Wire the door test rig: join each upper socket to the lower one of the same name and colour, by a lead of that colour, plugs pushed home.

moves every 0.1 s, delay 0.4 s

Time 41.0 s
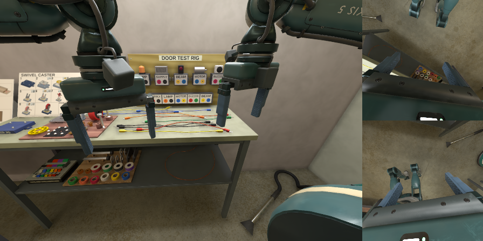C528 R536537319500600500590500544110e603501288 L471541302500600501409500458110e411498256 E474527

hold
B503500498
B511498493
B522496486
B532494479
B541493472
B550491467
B556490463
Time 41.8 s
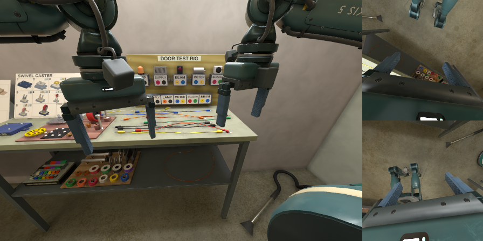C528 R536537319500600501590500544110e603501288 L471541302500600501409500458110e412498255 E474527

B561489460
B564488457
B565487456
B564487457
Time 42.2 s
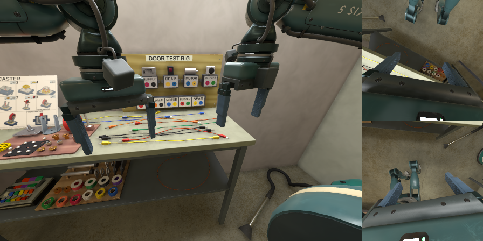C528 R536537319500600500590500544110e603501287 L471541302500600501409500458110e412498252 E474527

B562488459
B558489461
B552490465
B544492470
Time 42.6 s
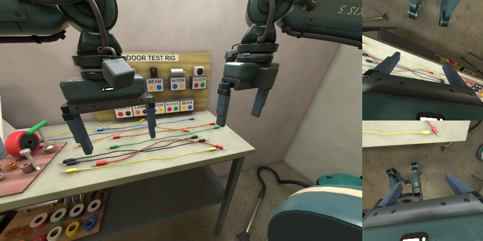C528 R536537319500600500590500544110e603501288 L471541302500600501409500458110e412498256 E474527

B536494476
B527495482
B516497489
hold
